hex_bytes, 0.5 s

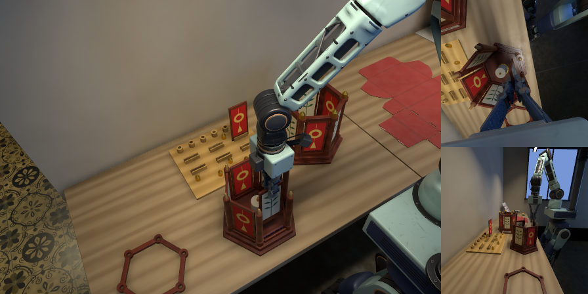R 60 748 499, 1 100 0, 48 0 -88, 5. Base. Camera 984, -7 75 66, 100 10 0

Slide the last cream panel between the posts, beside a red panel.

7F282C8F4800800800FFF800800800
